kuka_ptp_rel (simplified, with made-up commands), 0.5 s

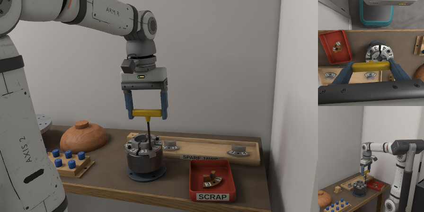R joints 10 -8 113 -1 76 164, 397 -63 197, -1 -1 -100, -10 99 -1, 81. Torso joints 396. Camera -198 -310 438, 89 32 -32, 31 -95 -8

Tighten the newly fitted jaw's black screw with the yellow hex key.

PTP_REL {A1 -0.24, A2 -0.05, A3 -0.58, A4 0.21, A5 0.66, A6 -38.43}
GRIP(71.6)
